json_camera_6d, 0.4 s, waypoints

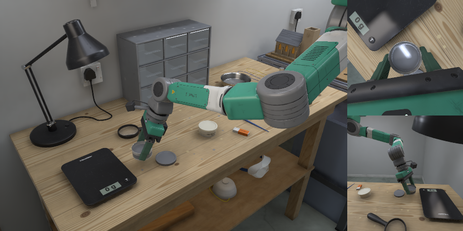R -104 111 984, -39 83 40, -22 -50 84, 65. Camera 664, -1 -86 -52
{"arm": {"position": [-0.104, 0.111, 0.984], "rotation": [-0.894, -0.239, -0.378, -0.219, -0.503, 0.836], "gripper": 0.065}}

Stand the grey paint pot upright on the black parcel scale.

{"arm": {"position": [-0.200, 0.132, 0.954], "rotation": [-0.905, -0.276, -0.325, -0.147, -0.511, 0.847], "gripper": 0.055}}
